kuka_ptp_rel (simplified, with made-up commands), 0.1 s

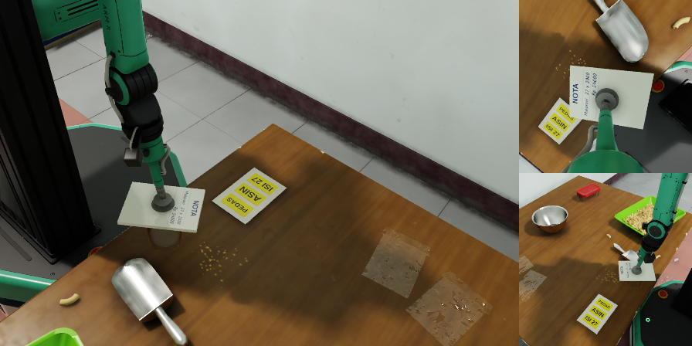R joints 100 30 52 97 -10 -10 -134, 11 -327 94, 0 -20 -98, -70 70 -14, 0. Torso joints 453. Camera -373 -814 803, 58 41 -70, 63 -77 7

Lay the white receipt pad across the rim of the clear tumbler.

PTP_REL {A1 -0.10, A2 0.11, A3 0.04, A4 -0.12, A5 0.12, A6 -0.01, A7 -0.02}
